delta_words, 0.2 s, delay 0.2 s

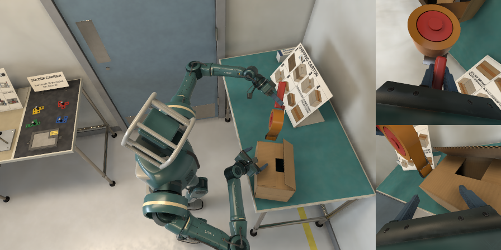R 207 1258 564, 65 51 57, 59 15 -80, 98. L 335 1136 798, 67 46 -58, 7 74 67, 22. Base. Camera 1468, -10 85 52, 99 11 0

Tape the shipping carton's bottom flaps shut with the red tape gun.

R down 15 near 3 tipleft 4 open 1 L right 1 down 14 near 6 tipnear 2 tipleft 1 close 21
